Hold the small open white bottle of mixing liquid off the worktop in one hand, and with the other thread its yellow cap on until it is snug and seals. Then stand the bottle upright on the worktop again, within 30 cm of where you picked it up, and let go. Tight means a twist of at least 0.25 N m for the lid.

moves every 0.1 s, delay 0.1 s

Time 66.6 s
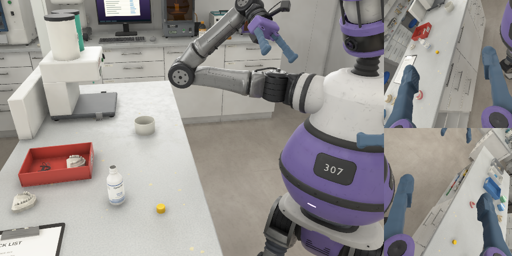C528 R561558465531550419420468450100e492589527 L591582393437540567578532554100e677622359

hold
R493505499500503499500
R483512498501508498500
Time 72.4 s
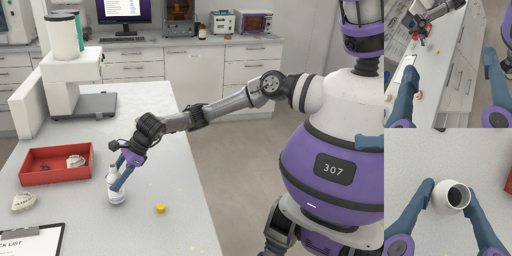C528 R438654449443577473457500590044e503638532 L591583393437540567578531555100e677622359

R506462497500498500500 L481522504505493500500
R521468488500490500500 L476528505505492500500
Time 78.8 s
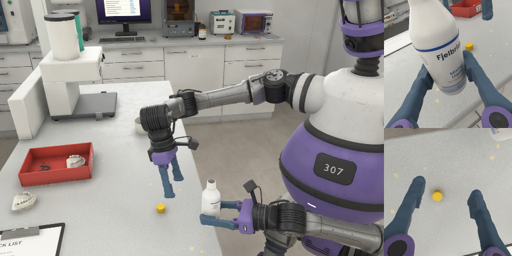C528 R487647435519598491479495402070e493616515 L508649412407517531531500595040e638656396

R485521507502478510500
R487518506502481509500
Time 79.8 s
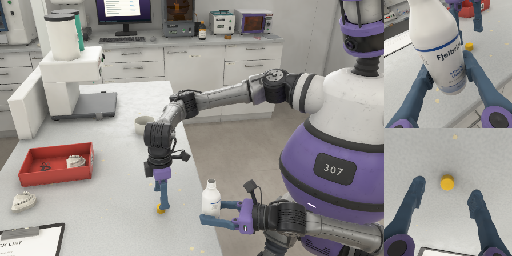C528 R477660439500600500528500404070e493617517 L508649412407517531532500595040e638656396

R499509499
R499518499
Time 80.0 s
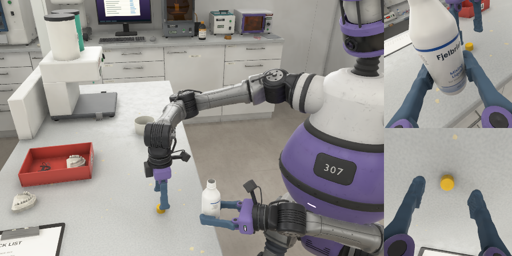C528 R477661439499600500528500404070e493617517 L509649412407517531532500595040e638656396

R499520500
R498517499
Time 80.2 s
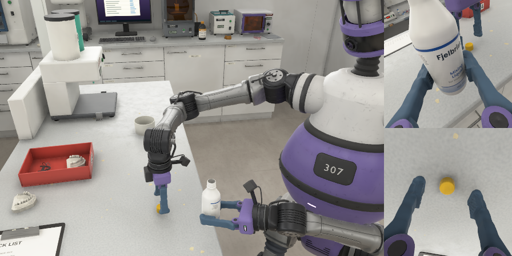C528 R477665439500600500528500404070e493618517 L508649412407517531531500595040e638656396

R499513499
R499510500
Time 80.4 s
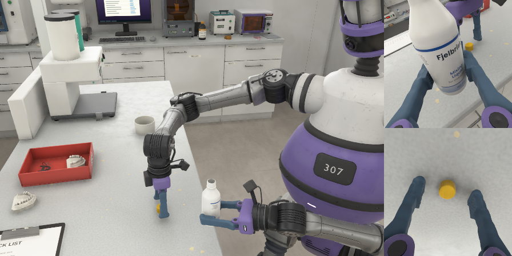C528 R476669439500600500528500404070e494619517 L508649412407517531532500595040e638656396

hold
R500502500500500499500
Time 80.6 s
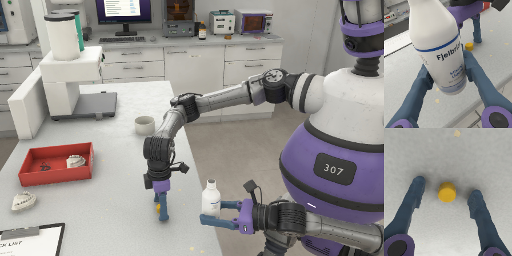C528 R476671439500600500528500404070e494620517 L508649412407517531532500595040e638656396

R500500500
hold
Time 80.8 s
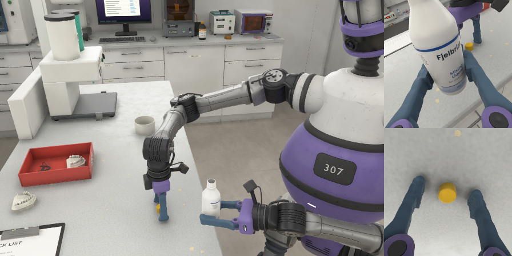C528 R476671439501600500528500404070e494620517 L508649412407517531532500595040e638656396

R500499500500500500460
R500500500500500501460
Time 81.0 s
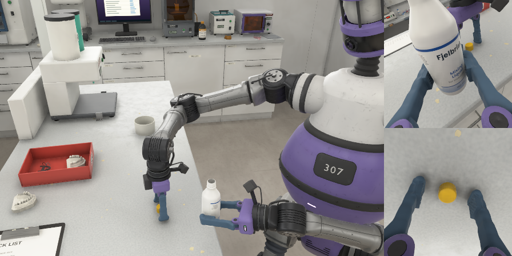C528 R476671439501600500528500404070e494620517 L508649412407517531532500595040e638656396

R500500500500500500460
R500500500500500500460
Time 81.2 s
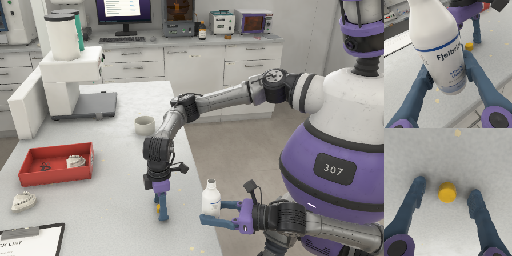C528 R476671439500600500528500404060e494620517 L508649412407517531532500595040e638656396

R500500500500500500460
R500500500500500500472
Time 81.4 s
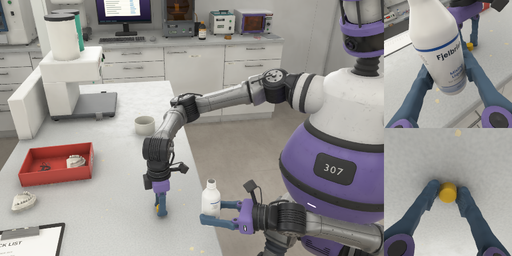C528 R476671439500600500528500404027e494620517 L508649412407517531532500595040e638656396

hold
hold
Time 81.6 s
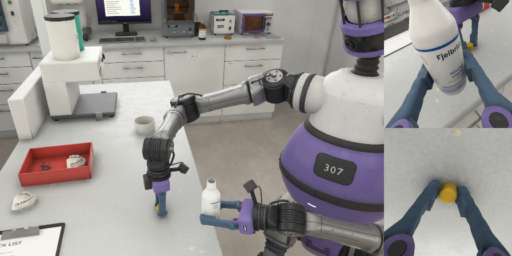C528 R476671439500600500528500404026e494620517 L509649412407517531532500595040e638656396

R501498500
R502491499500497500500
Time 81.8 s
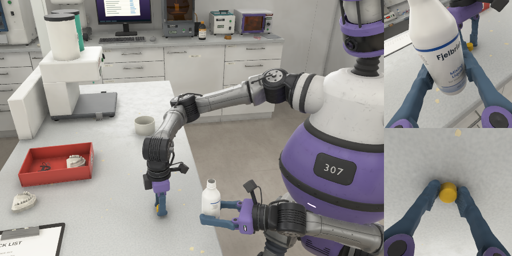C528 R476671439500600500528500404026e494620517 L508649412407517531532500595040e638656396

R502482498500494500500
R503472498500492500500
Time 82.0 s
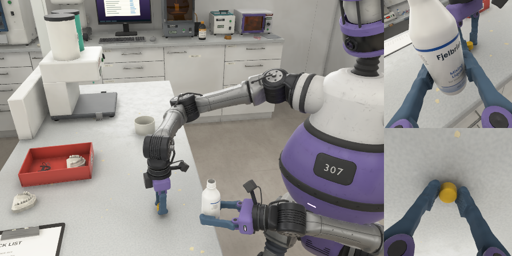C528 R477668439500600500531500405026e494620517 L508649412407517531532500595040e638656396

R505465497500490500500
R506457495500488500500
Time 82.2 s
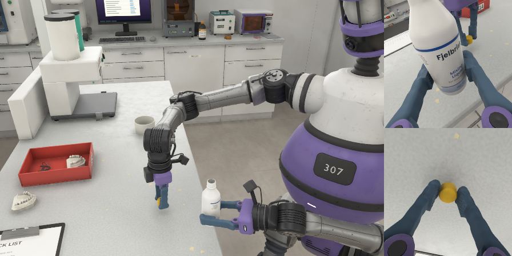C528 R477661438500600500537500407026e493618516 L508649412407517531532500595040e638656396

R508451493500486500500
R512449491500485500500e495475486
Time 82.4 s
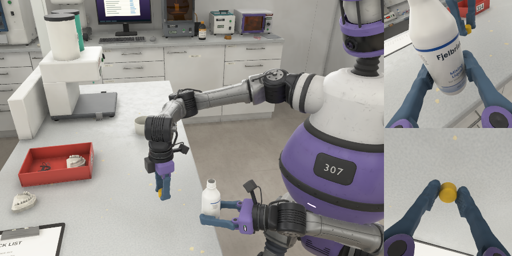C528 R479651437500600500546500411026e492615515 L508649412407517531532500595040e638656396

R517451488500484500500e495466484
R522453483500484500500e497465482
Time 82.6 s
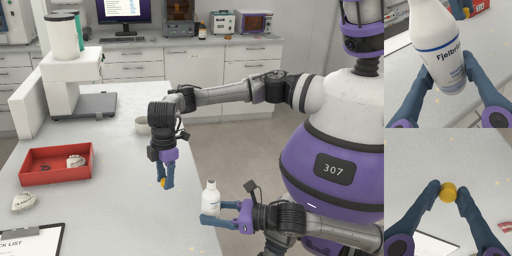C528 R482640435500600500556500417026e491610512 L508649413407517531532500595040e638656396

R527457480500484500500e499464479
R529460478500485500500e502463477 Le500502502
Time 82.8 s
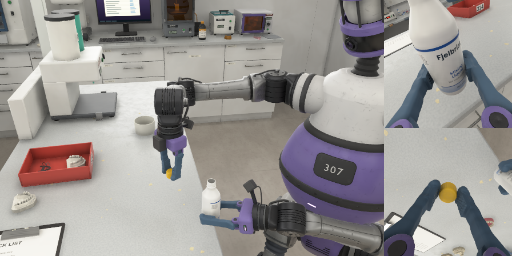C528 R486632432500600499563500423026e491602508 L508649413407517531532500595040e638656396

R529463477500485500500e504463478
R528467479500486499500e507462478
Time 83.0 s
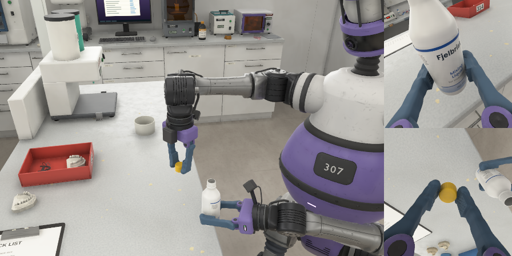C528 R494621426499600500574500433026e491594503 L509649413407518531532500595040e638656396

R526470480500488499500e509461482
R523474483500489500500e510467484
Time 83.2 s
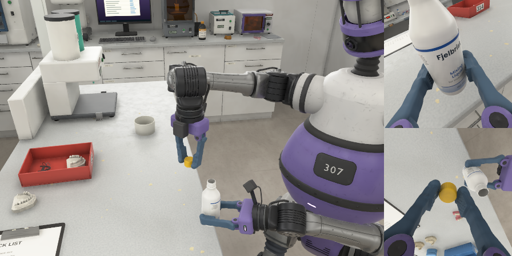C528 R500614421500600500581500441026e492586498 L508649412407518531532500595040e638656396

R522479484500490500500e509477485
R519490485500492500500e507488485
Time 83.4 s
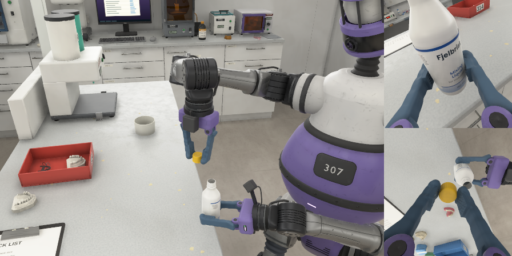C528 R505609418499600500585500448026e495578495 L509649412407517531532500595040e638656396

R516499487500493500500
R513505490499495500500
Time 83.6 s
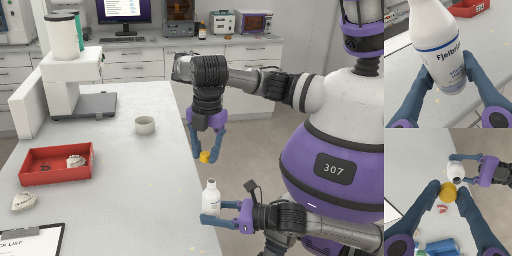C528 R509607414499600500588501453026e496575491 L509649412407517531532500595040e638656396

R509508493
R504506497
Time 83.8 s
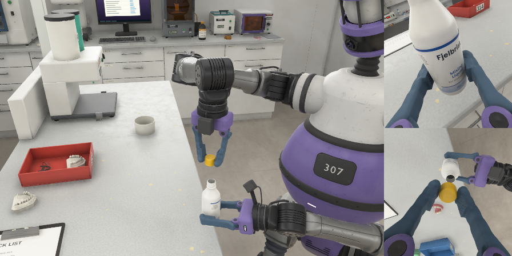C528 R512609412499600500590500456026e497575489 L508649412407517531532500595040e638656396

hold
R500500500
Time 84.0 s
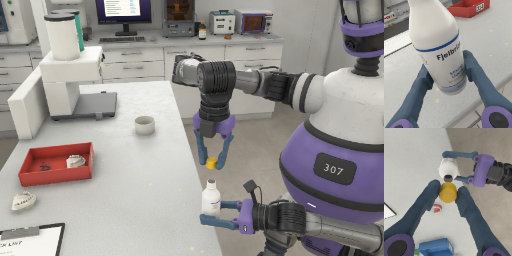C528 R512610412500600499590500456026e497575488 L508649412407517531532500595040e638656396

hold
R501501500
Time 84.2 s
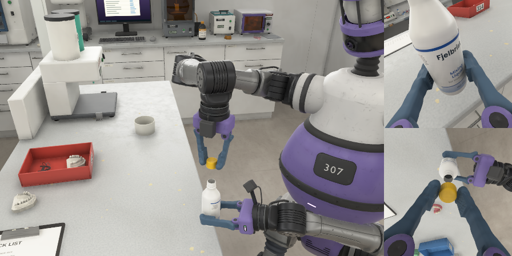C528 R512610412500600499590500456026e497576488 L509649412407517531532500595040e638656396

R500509499501499499500
R500517499
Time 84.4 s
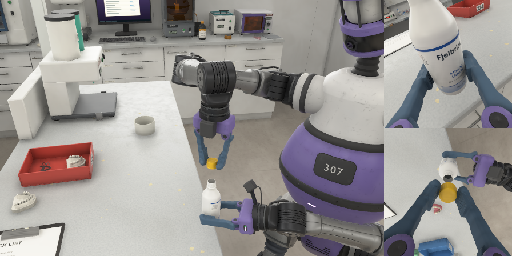C528 R512610412500600499590500456026e497576488 L509649412407517531532500595040e638656396

R500520499
R500517499
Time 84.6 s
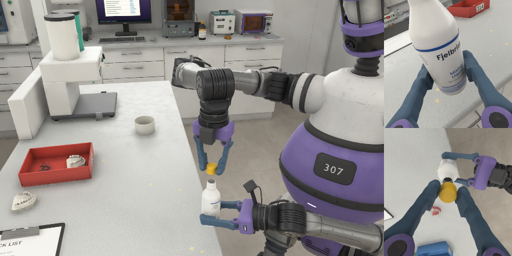C528 R512614412500600500590500457026e497577488 L509649412407517531531500595040e638656396

R500513500
R500510500
